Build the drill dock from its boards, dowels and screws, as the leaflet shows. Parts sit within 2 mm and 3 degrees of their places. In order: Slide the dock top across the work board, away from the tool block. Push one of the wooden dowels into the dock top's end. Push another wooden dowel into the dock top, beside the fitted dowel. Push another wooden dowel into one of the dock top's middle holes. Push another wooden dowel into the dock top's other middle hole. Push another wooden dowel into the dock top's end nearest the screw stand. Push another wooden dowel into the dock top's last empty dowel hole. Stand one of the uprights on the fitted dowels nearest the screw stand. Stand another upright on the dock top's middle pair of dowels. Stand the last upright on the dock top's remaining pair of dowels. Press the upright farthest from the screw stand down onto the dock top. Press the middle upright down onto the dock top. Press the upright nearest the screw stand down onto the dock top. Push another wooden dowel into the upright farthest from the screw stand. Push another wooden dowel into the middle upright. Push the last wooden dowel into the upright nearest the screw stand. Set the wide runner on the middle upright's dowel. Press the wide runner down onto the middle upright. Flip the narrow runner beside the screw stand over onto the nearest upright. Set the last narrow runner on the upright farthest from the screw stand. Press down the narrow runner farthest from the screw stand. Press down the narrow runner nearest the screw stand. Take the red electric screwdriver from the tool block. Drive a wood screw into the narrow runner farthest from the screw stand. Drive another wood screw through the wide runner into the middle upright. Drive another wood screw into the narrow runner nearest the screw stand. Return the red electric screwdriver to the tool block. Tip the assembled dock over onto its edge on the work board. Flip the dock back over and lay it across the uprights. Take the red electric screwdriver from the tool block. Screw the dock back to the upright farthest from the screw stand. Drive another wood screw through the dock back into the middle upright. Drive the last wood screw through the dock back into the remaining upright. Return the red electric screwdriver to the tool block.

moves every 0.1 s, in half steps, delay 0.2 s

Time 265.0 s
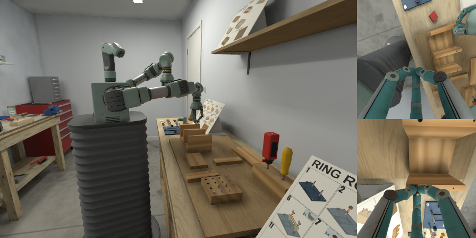C513 R535577567500600500406500534005t500492646i510505646m490506646e503513504 L483528546501600500593499537000t500507647i506494647m493495647e453484608

Rt500501500
hold
R498498496t500499500i498500499m501499499
Rt500495501i500501500m498500500
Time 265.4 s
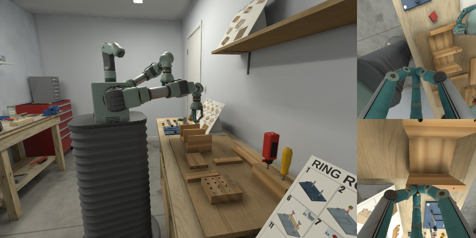C513 R535577568500600500406500534005t500492646i511505647m491506646e503514504 L483528546501600500593499537000t500507647i506494647m493495647e453484608

Rt500493500i502502500m496501500
Rt500494500i502502500m497502500
Ri502502500
R496496496
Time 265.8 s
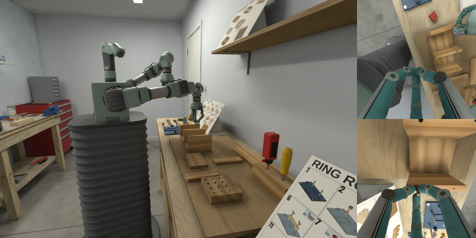C513 R535577567500600500406500534011t500487646i512507647m488507646e503514504 L483528546501600500593499537000t500507647i506494647m493495647e453484608

R492480495
R490464495
R488462495
hold
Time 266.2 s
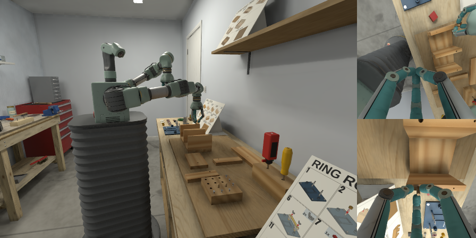C513 R535576567500600500406500534015t500485646i514508647m487508646e503513504 L483528546501600500593499537000t500507647i506494647m493495647e453484608

R494488498
hold
Lm505502498
hold
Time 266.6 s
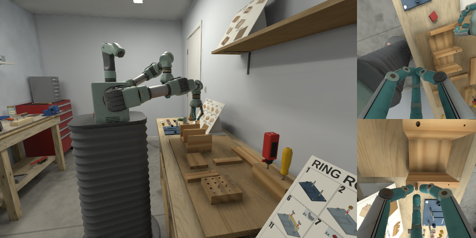C513 R534573567500600500406500534015t500485646i514508647m487508646e503510503 L483528546501600500593499537000t500507647i506494647m493495647e453483608

Rt500504500i495497499m504498500
Ri495497499
Rt500504500i496497500m504497500
Rt500504500i496498500m504497500
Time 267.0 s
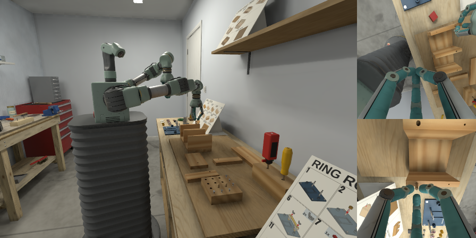C513 R534573568500600500406500534011t500487646i512507646m488507646e503510504 L483528546501600500593499537000t500507647i506494647m494495647e453484608

Rt500504500i496498500m504497500
Rt500504500i496498500m504497500
Rt500504500i496498500m504498500
Rt500504498i494497497m506497497
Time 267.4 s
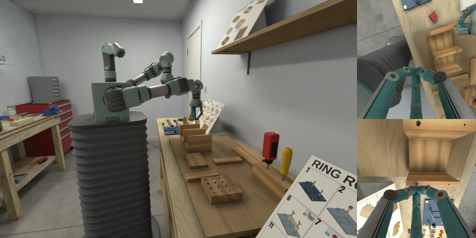C513 R534572568500600500406500534001t500491647i507504647m493504647e503510504 L483528546501600500593499537000t500507647i506494647m494495647e453483608

R496502494t500505498i494496497
R498512494m506496497
R498522494m506496497
R498532496
R498538496i495497497
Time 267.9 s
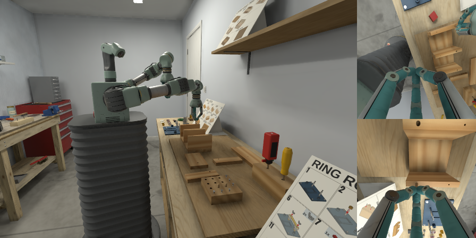C513 R534573567500600500406500534000t500493647i506504647m493504647e503511503 L483528546501600500593499537000t500507647i506494647m494495647e453483608

R498544496t500506497i493496496m508495495
R500550496
R500558496 L504500498500500502500
R500560496 L504500500
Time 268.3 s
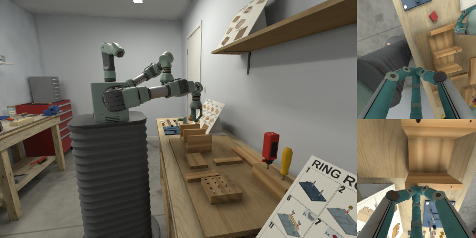C513 R534576568501600500406500534000t500494647i505502646m495503646e504513503 L483528546501600500593499537000t500507647i506494647m494495647e453484608

hold
hold
hold
Rt500508496i489493495m512497495 Li496502498
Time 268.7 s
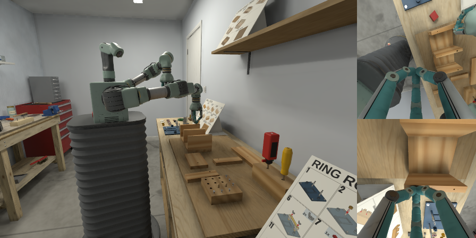C513 R534579568501600501406501534000t500492647i507503646m494502645e503515504 L483528546501600500593500537000t500507647i506494647m494495647e454484607

Ri488493494m513496494
Rt500509496i487492494m514495494
R498528496t500510495i486491493m515495493
R498518496t500511495i485491492m516494492
R498508496500500500500t500512494i484490491m517494491
R496498496t500513493i483490490m518493490
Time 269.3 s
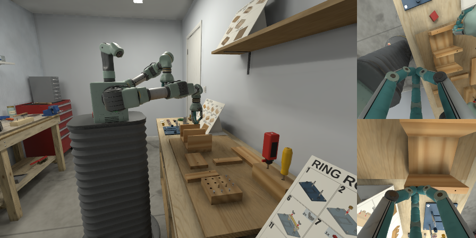C513 R534580568501600501406501534001t500492647i507505647m491501647e503516504 L483528546500600500593500537000t500507647i507495647m494495647e454484608

R496488496
R494478498i482488489m517496491
R494464502m518496490
R492456505
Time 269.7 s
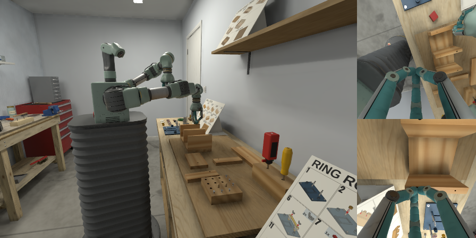C513 R534579567501600500406501534000t500494646i506506647m492498646e504514503 L484528546500600500593500537000t500507647i507495647m494495647e453484608

R492460505i487491490m518495490
Rt500511494i486490490m519493489
Rt500512493i485489489m520493488
Rt500513492i484488487m521492486
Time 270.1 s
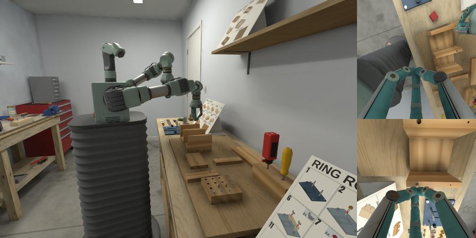C513 R534573568501600501406501534000t500494646i504504646m492500647e503511504 L483528546500600500593500537000t500507647i507495647m494495647e453483608

Rt500514492i483488487m522491486
R496498496t500515491i482487485m523491484 L498498496
Rt500509494i488491491m517495490
Rt500502498i497496497m508500496
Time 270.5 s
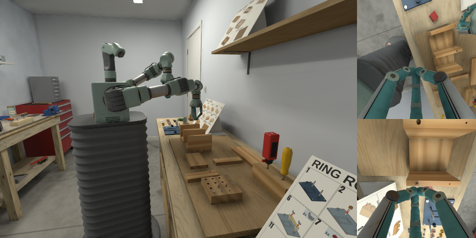C513 R534573568501600501406501534000t500494646i503505646m492500647e503510504 L483528546500600500593500537000t500507647i507495647m494495647e453484608

R499496486t500500499i499498498m506501498 Lt500500499i498500499m501501498
R501494464t500496500i503501499m501504499 Lt500515501i511493501m488493501
R503488432t500491500i508504500m496507500 Lt500530501i526484501m473484501
R506482396t500490501i509505501m493508500 Lt500536500i531482500m468482500
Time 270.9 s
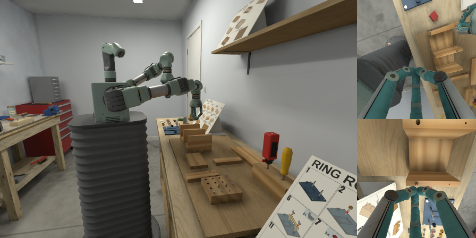C513 R534573568501600501406501534000t500493646i505505646m491501647e503510503 L483528546500600500593500537001t500508647i507494647m493495647e453483607

R507478370i507503501m494505500
R509478354t500498500 Lm488494498
R509478350500502502500 Lt500503499i505498499
R509480350
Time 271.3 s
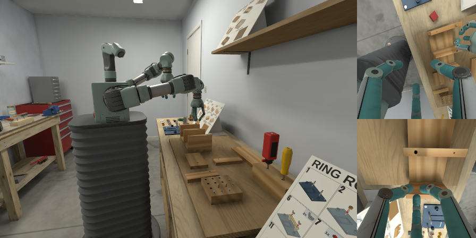C513 R535570552502600501406501534018t500483647i513509647m486509647e510507488 L483528546500600500593500537072t500545647i536477647m463478647e453483607

R509482350 Li501501500
R509486352m500499500
R509490352t500501501i500499500m501499500 Li500501500m500501500
R509492352
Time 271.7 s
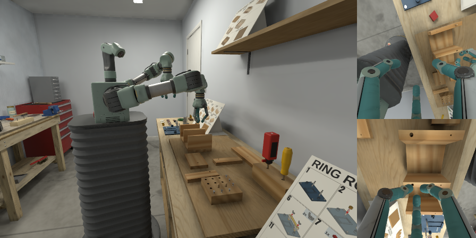C513 R536568529501600501406501534018t500483646i514509647m485509647e516503463 L483528546500600500593500537076t500546647i539476647m460477646e453484607

R509494350
R509496350
R509498350
R509498352
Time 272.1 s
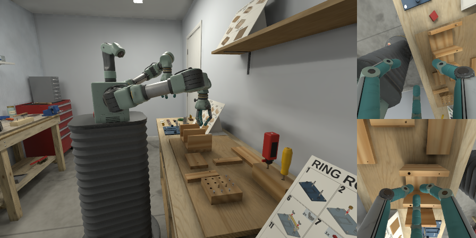C513 R538567505501600501406500534017t500484647i514508647m486508647e515502440 L483528546500600500593500537076t500546647i540477647m460477646e453484607

R509498354
R509498354
R509498354
R509498352
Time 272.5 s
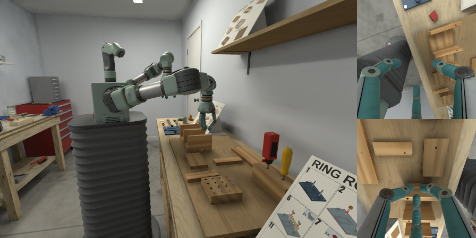C513 R539567481501600501406500535016t500484647i514508647m486508647e509502419 L483528546500600500593500537076t500546647i539477647m460477646e453484607

R509500354
R509504354
R508512358
R508522360
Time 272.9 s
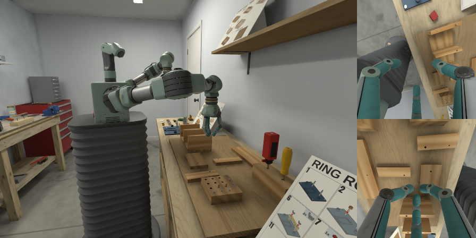C513 R541567457501600501406500534016t500484647i514508647m486508647e499505402 L483528546500600500593500537076t500546647i539477647m460477646e453484608

R508534362
R508544364498500502500
R508550364
R508556366
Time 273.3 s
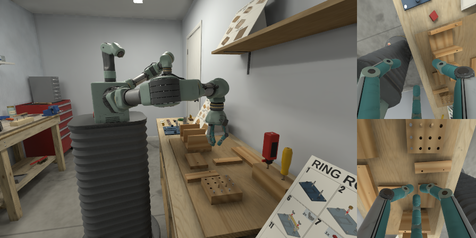C513 R542571434500600501406500534016t500484647i514508647m486508647e489509389 L483528546500600500593500537076t500546647i539477647m460477646e453484608

R508560368
R507560372
R506564388
R504572416
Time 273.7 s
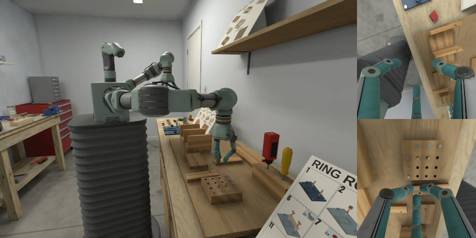C513 R544581412499600501406499534016t500484647i514508647m486508647e481516381 L483528546500600500593500537076t500546647i539477647m460477646e453484608

R502566450
R498544476
hold
hold
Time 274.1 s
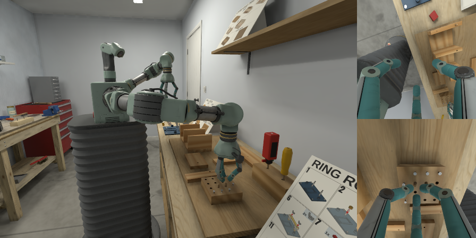C513 R545592399499600501406499534016t500484647i514508647m486508647e478520379 L483528546500600500593500537076t500546647i539477647m460477646e453484608

hold
hold
hold
hold
R500496504
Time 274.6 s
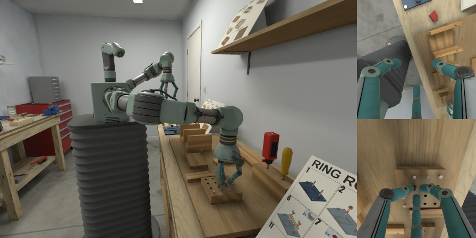C513 R545594398500600500406499534016t500484647i514508647m486508647e478521379 L483528546500600500593500537076t500546647i539477647m460477646e453484608

R500496506 L496498504
hold
hold
hold
R496496502
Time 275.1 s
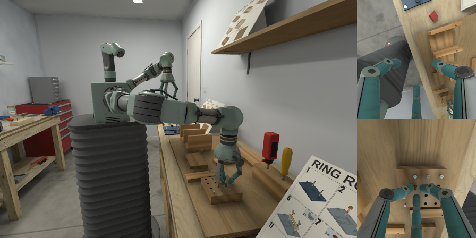C513 R545594399500600500406500534016t500484647i514508647m486508647e478521379 L483528546500600500593500537076t500546647i539477647m460477646e453484608

hold
R498498502
R500504502
R504514502498500498500e513496511
R502518502e511496509
R500518502
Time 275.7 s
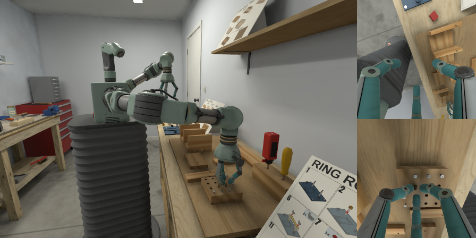C513 R545594399500600500406500534016t500484647i514508647m486508647e478521379 L483528546500600500593500537076t500546647i539477647m460477646e453484608

R498512502
hold
hold
hold
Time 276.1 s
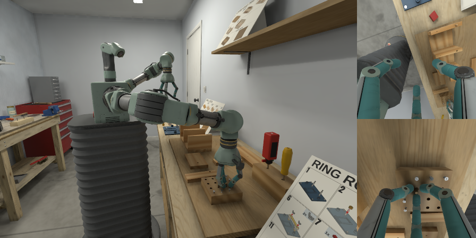C513 R546598399500600500406500534016t500484647i514508647m486508647e479520380 L483528546500600500593500537076t500546647i539477647m460477646e453484608

Rt500506500i495497500m504498500
hold
Rt500506500i495497500m504497500
Rt500506500i495497500m504497500
Rt500506500i495497500m505497500
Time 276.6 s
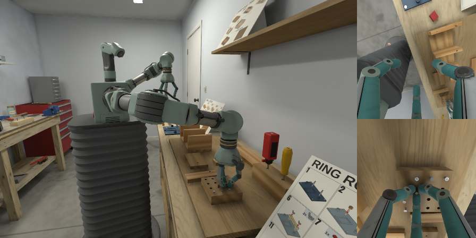C513 R546598399501600500406501534008t500489647i510506647m489507647e480521380 L483528546500600500593500537076t500546647i539477647m460477646e453484608

Rt500503498i496498498m504498498
R496496500
R498482500
R498462502
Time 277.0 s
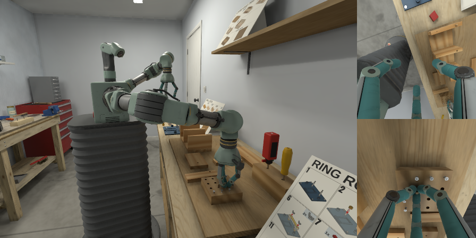C513 R546597399501600500406501534005t500491648i509505648m490506648e480521380 L483528546500600500593500537076t500546647i539477647m460477646e453484608

R498436504
R495420514
R493414540
R493416572
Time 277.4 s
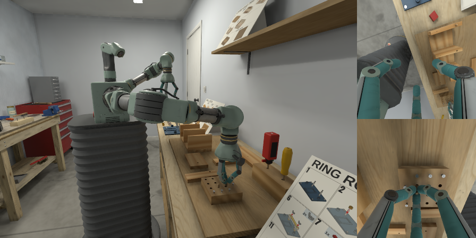C513 R546592399501600500406501534005t500491647i509505647m490506647e479520379 L483528546500600500593500537076t500546647i539477647m460477646e453484608

R493422602
R489428620
R489434630
R486440631e551458550
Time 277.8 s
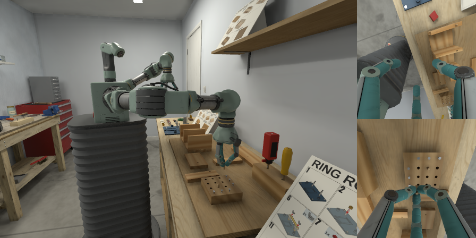C513 R545579410501600500406501534005t500491647i509505647m490506647e480516380 L483528546500600500593500537076t500546647i539477647m460477646e453484608

R486450633e556460558
R486458635e557460564
R488470637
R488480639
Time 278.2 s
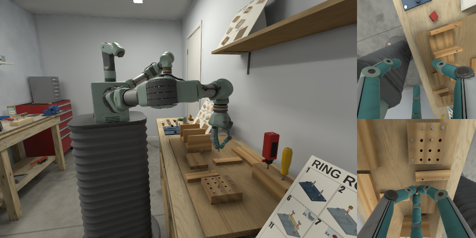C513 R544570431501600499406501534005t500491647i509505647m490506647e487510387 L483528546500600500593500537076t500546647i539477647m460477646e453484608

R488488641502500502500
R486494643
R485496645
R485496645
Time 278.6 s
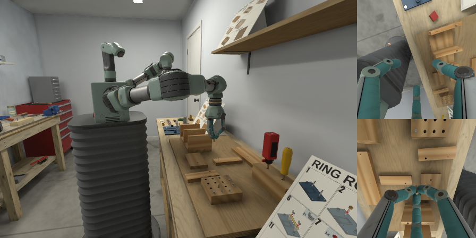C513 R543567454500600499406500534005t500491647i509505647m490506647e497506398 L483528546500600500593500537076t500546647i539477647m460477646e453484608

R487496645
R487496645
R485498645e545492624
R485496645
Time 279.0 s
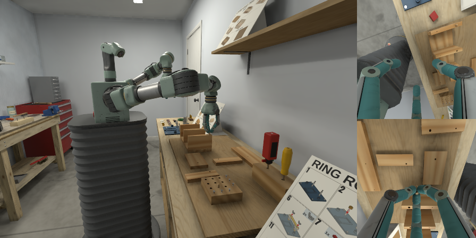C513 R542567477500600500406500534005t500491647i509505647m490506647e506504414 L483528546500600500593500537076t500546647i539477647m460477646e453483608

R485498645
R488496643
R488496643
R486496643
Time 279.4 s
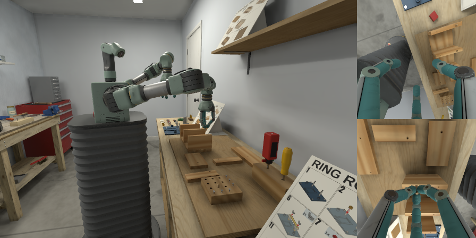C513 R541567500499600500406500534005t500491647i509505647m490506647e513502433 L483528546500600500593500537076t500546647i539477647m460477646e453484608

R486498641
R486502635
R488518609
R490534578
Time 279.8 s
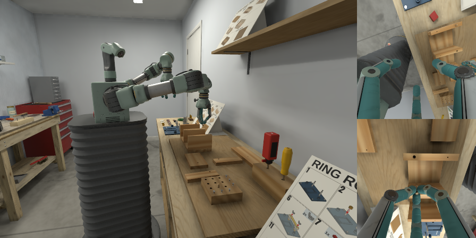C513 R540567523499600500406499534005t500491647i509505647m490506647e516503454 L483528546500600500593500537076t500546647i539477647m460477646e453483608

R495530540
R497518516
hold
hold
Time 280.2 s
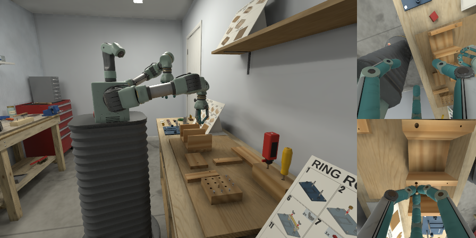C513 R539572536499600499406499534005t500491647i509505647m490506647e515506469 L483528547500600500593500537076t500546647i539477647m460477646e453483608

hold
hold
hold
hold
R498498496
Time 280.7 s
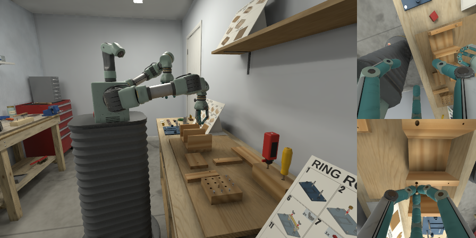C513 R539572536500600500406500534005t500491647i509505647m490506647e516507469 L483528546500600500593500537076t500546647i539477647m460477646e453483608

hold
hold
hold
hold
R496508500
